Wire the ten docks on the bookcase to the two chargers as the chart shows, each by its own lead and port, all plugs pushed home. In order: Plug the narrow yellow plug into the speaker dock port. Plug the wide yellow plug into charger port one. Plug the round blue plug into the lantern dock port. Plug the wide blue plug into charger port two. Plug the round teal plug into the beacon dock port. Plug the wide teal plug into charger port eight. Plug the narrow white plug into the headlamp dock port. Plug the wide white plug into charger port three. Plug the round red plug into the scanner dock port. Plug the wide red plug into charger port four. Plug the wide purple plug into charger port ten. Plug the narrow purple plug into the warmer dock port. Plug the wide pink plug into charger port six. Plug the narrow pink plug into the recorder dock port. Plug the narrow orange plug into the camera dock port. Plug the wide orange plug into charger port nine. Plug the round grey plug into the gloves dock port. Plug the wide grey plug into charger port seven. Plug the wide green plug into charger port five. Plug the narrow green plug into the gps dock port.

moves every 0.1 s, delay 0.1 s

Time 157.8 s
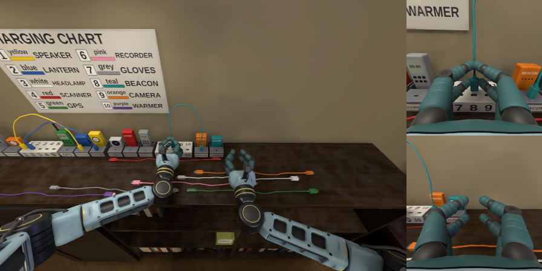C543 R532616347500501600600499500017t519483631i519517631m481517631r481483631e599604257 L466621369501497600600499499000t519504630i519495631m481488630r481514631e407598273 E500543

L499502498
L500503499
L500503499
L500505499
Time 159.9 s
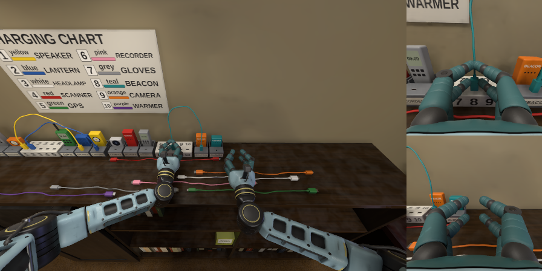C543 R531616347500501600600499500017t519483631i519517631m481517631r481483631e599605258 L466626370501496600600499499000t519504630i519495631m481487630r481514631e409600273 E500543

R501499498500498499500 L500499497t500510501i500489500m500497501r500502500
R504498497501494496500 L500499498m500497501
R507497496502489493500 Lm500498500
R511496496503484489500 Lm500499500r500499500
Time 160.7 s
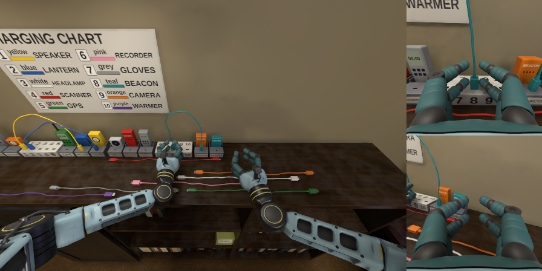C543 R535615346475500597595481524017t519483631i519517631m481517631r481483631e612593254 L466625368501497600600499499015t519516631i519484631m481484631r481517631e407599272 E500543

R515498497498479482500 L497495457500504502500
R515497497497480482500 L491492454499512506500
R516498497495481481500 L483490459497521511500e450464476
R516499497494481481500 L478489470495526515500e448451476
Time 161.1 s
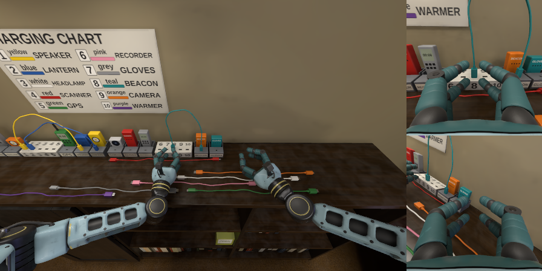C543 R540614345452510587579462548017t519483631i519517631m481517631r481483631e620579251 L465624354507498600600502493016t519516631i519484631m481484631r481516631e399597265 E500543

R516500497492482481500 L475489481494527517500e454446476
R517501498491482481500 L475490487493527519500
R517501498490483482500 L476491490491527520500
R518502497489483482500 L478492492489526521500
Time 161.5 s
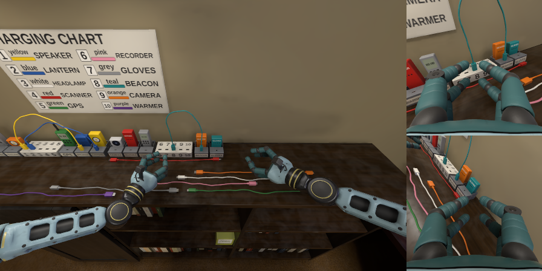C543 R546615344438531572555451568017t519483631i519517631m481517631r481483631e625568249 L458621346537510592590519461016t519516631i519484631m481484631r481516631e382579257 E500543

R518504497488485483500 L480494495489525521500
R516504497488487485500 L484496497489522519500
R514504498489489486500 L488498499489519516500
R513505499488490486500 L491498500488518515500e499475511
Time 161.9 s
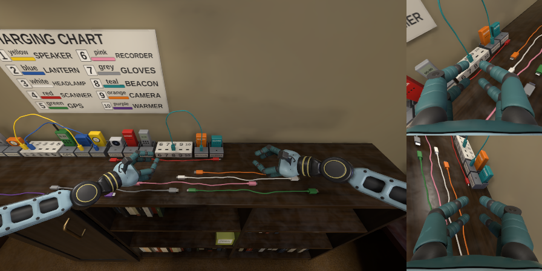C543 R552617343434553554529452583017t519483631i519517631m481517631r481483631e625564250 L451619343558534574567533433016t519516631i519484631m481484631r481516631e376566250 E500543

R514507498486491484500 L491500501486519517500e502478517
R515508498484492482500e493499522 L491501501483520520500
R514508497483493480500 L493503500481520522500
R513507498483495479500 L496504499480518523500
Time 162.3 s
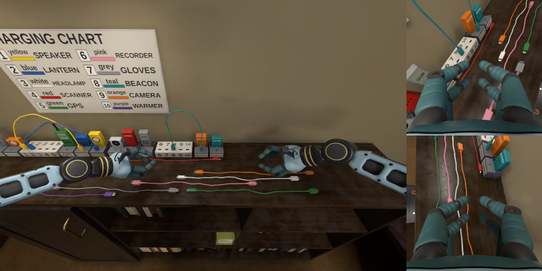C543 R558619342441573535510464593017t519483631i519517631m481517631r481483631e624563255 L449620343564557552542531415016t519516631i519484631m481484631r481516631e376558255 E500543

R512508498484497478500 L499506498480515525500
R511509498485499477500 L502506498481512527500
R509509498486501476500 L504506497483510529500
R509509498488502475500 L506506497486508531500
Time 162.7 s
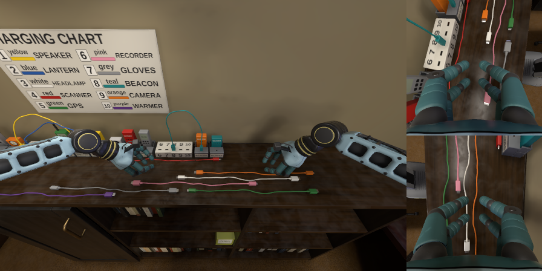C543 R563623341462591516498482598017t519483631i519517631m481517631r481483631e620563265 L448623341551583522516516403016t519516631i519484631m481484631r481516631e382554267 E500543

R509508498489502474500 L507507496488506532500e538479544
R512507497491502477500e483498525 L508506496491504531500e540481541
R518505498494502484500e490496514 L507505496494503527500
R520502498497501491500 L506503497496502520500
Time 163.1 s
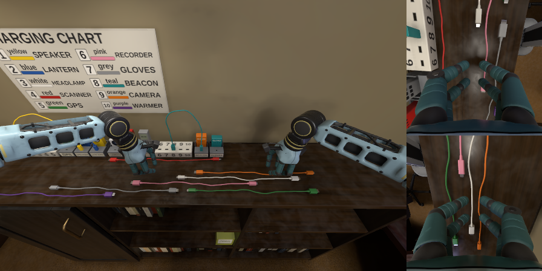C543 R568626340492600502498497600017t519483631i519517631m481517631r481483631e614563274 L449626340517599504503503400016t519516631i519484631m481484631r481516631e393547281 E500543

R513501498
hold
hold
hold
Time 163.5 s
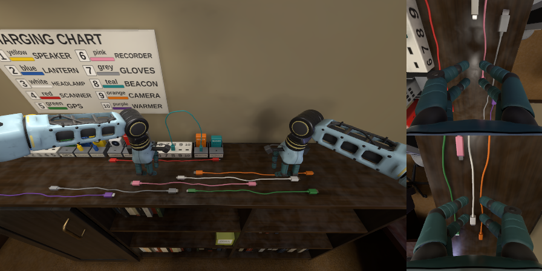C543 R573627340500600500499500600017t519483631i519517631m481517631r481483631e613562275 L450627339499600500501500400016t519516631i519484631m481484631r481516631e400545287 E500543

hold
hold
hold
B500492500
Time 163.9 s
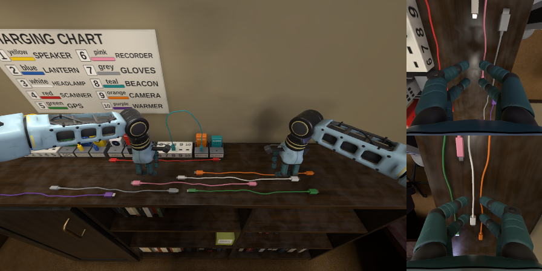C543 R573627340500600500499500600017t519483631i519517631m481517631r481483631e613563275 L450627339499600500501500400016t519516631i519484631m481484631r481516631e401545287 E500543

B500479500
B500466501
B500458500
B500457500
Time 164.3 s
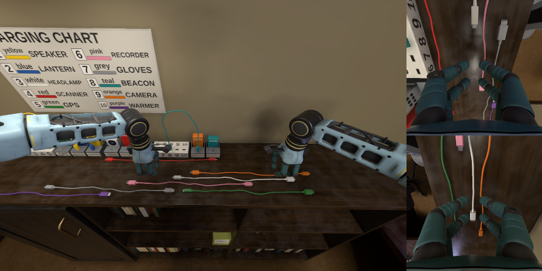C543 R574627340501600500499500600017t519483631i519517631m481517631r481483631e616563275 L451628339500600500501500400016t519516631i519484631m481484631r481516631e404545288 E500543

B500465500
L496500499500500500500 B500478500
hold
hold
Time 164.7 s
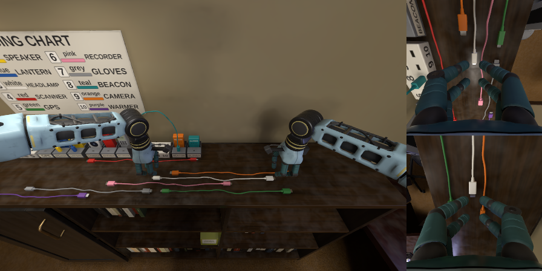C543 R572628340499600500499500600017t519483631i519517631m481517631r481483631e609563275 L448627339498600500501500400016t519516631i519484631m481484631r481516631e396545287 E500543

hold
hold
hold
hold
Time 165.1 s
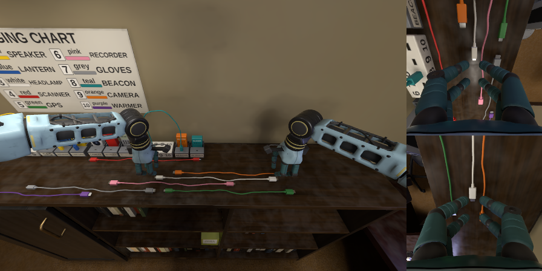C543 R574627340500600500499500600017t519483631i519517631m481517631r481483631e615563275 L451627340500600500501500400016t519516631i519484631m481484631r481516631e403545288 E500543

hold
hold
hold
R489504498t500497500i500503500m500502500r500497500 L506506499t500502500i500499500m500498500r500502500
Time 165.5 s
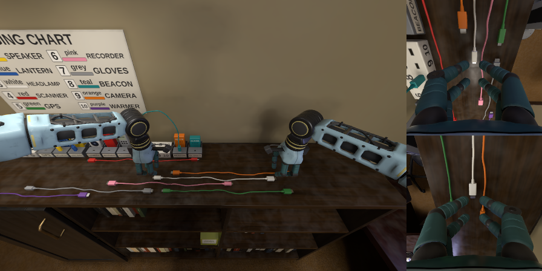C543 R573628340500600500499500600017t519483631i519517631m481517631r481483631e612563275 L450627340499600500501500400016t519516631i519484631m481484631r481516631e400545288 E500543

R482511497500501500500 L517513499
R474519497m500502500 L527521499500501499500
R472523497501501499500 L529525498i500499500
R478522497 L521524498
